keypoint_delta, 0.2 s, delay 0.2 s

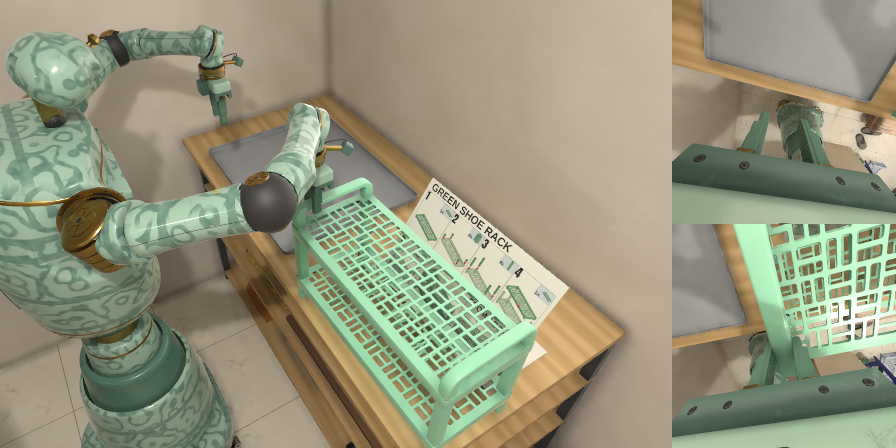R -59 754 880, 1 100 0, 55 -1 -84, 24. L -334 747 1263, -1 100 0, 54 0 -84, 40. Base. Camera 1825, -1 68 73, 100 1 0

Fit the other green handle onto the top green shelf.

R500495501504499490493499506 L500499500 B500500500
